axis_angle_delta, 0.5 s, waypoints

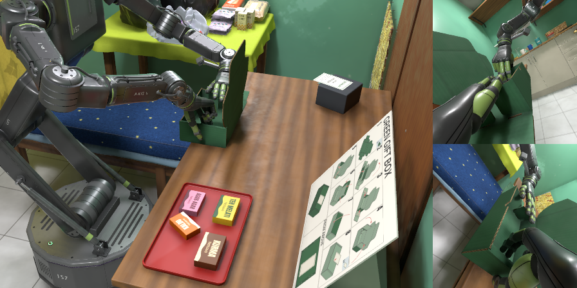R 518 -107 838, 34 -5 -94, 7 100 -2, 40, tips 15 19 125, 23 75 126, 6 73 126, -10 40 66, -22 39 59. L 502 94 801, 1 -61 -79, -24 77 -59, 29, tips 52 -104 75, 27 -144 97, 5 -154 102, -18 -145 97, -40 -124 84. Base. Camera 872 -1246 1615, -22 79 -57, 96 28 2

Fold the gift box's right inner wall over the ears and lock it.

right position: 0.2 -0.4 -1.0; rotation: -1.00 0.03 -0.02 11.2; gripper: 2.5; thumb: 0.1 1.0 -0.1; index: 0.0 -0.7 -0.1; middle: 0.0 -0.5 -0.2; ring: 0.0 0.1 -0.2; little: 0.0 0.0 -0.1
left position: -0.4 0.1 -1.8; rotation: 0.35 0.94 -0.03 2.6; gripper: 3.0; thumb: 0.0 0.2 0.3; index: 0.0 0.0 0.0; ring: 0.0 0.0 0.1; little: -0.2 0.8 0.7
base: 0.1 0.0 0.0
